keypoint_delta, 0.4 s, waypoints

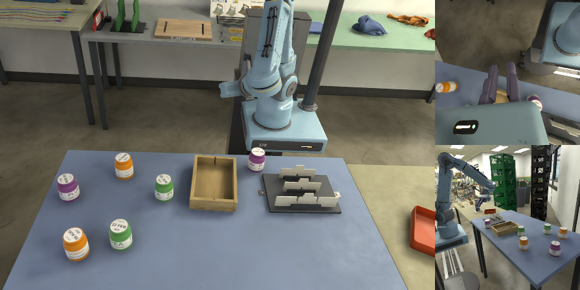R 96 553 972, -33 62 71, 92 3 40, 16. Camera 803, 5 63 78, 100 -7 0

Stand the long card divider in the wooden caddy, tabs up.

R517529431578500532584501501
